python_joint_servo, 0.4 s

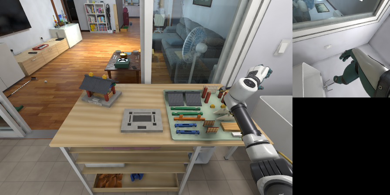R joints 30 47 71 -39 -55 37, 497 -731 304, -2 -88 -47, 65 -36 66, 63, tips 15 8 125, 24 86 126, 6 86 126, -10 40 67, -21 39 60. Torso joints 354. Base. Camera 92 -30 630, 77 -22 -60, -27 -96 1
arm.servo_j([0.532, 0.821, 1.245, -0.685, -0.952, 0.638])
arm.gripper.move(0.063)
arm.move_thumb(0.015, 0.008, 0.125)
arm.move_index(0.024, 0.086, 0.126)
arm.move_middle(0.006, 0.086, 0.126)
arm.move_ring(-0.010, 0.040, 0.067)
arm.move_little(-0.021, 0.039, 0.060)
torso.move(0.354)
base.move(0.000, 0.000, 0.000)

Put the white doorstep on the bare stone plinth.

arm.servo_j([0.586, 0.774, 1.246, -0.643, -1.087, 0.595])
arm.move_thumb(0.015, 0.009, 0.124)
arm.move_little(-0.020, 0.039, 0.060)
